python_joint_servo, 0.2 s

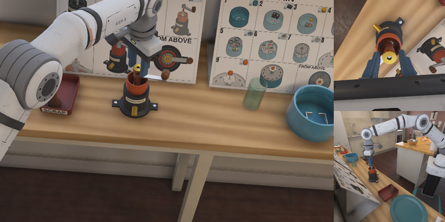R joints 51 52 54 0 74 -165, 509 -543 161, 1 0 -100, 91 42 0, 35. Torso joints 537. Camera -305 -253 1055, 57 -28 -78, -31 -94 11
arm.servo_j([0.882, 0.901, 0.938, 0.004, 1.298, -2.887])
arm.gripper.move(0.035)
torso.move(0.537)

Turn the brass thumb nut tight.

arm.servo_j([0.882, 0.902, 0.937, 0.004, 1.299, -2.886])
arm.gripper.move(0.000)
